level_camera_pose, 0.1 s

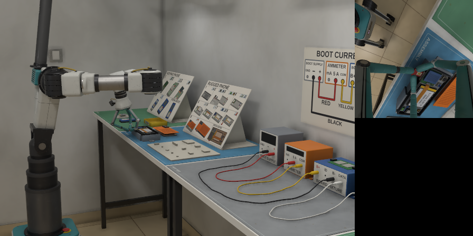R -240 515 2213, 19 98 11, 90 -22 37, 10, tips 0 -6 167, 12 6 167, -13 6 167. Base. Camera 518, 0 19 98, 100 0 0
R440629803519598511590478537010t500500500i500500500m500500500 B500500500

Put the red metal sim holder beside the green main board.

R440629803519598511590478537000t500503498i496498498m504498498
